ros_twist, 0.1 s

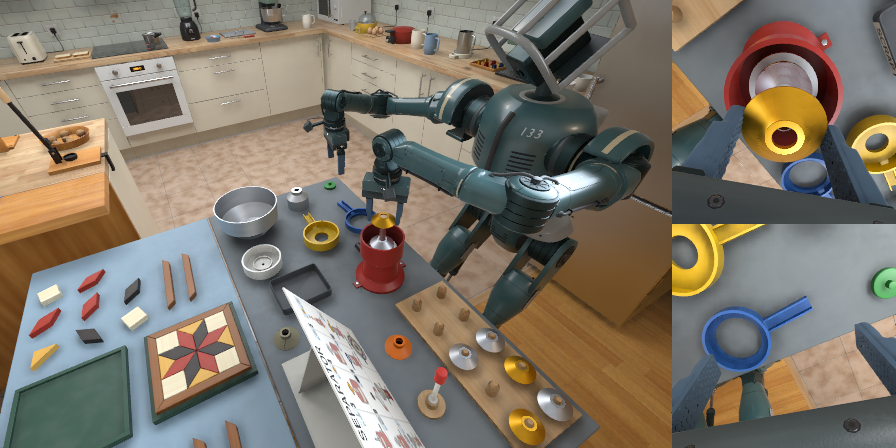R 400 -402 212, 1 0 -100, -20 -98 0, 110. L 442 -58 223, 0 -1 -100, 71 -71 1, 63. Base. Camera 863 500 779, -35 -69 -64, -88 48 -4

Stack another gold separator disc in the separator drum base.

right_twist: {linear: {x: 0.000, y: 0.000, z: 0.000}, angular: {x: 0.00, y: 0.00, z: 0.00}}
right_gripper: {position: 0.110}
left_twist: {linear: {x: -0.004, y: 0.004, z: -0.067}, angular: {x: 0.00, y: 0.00, z: 0.00}}
left_gripper: {position: 0.053}
cmd_vel: {linear: {x: 0.000, y: 0.000}, angular: {z: 0.00}}
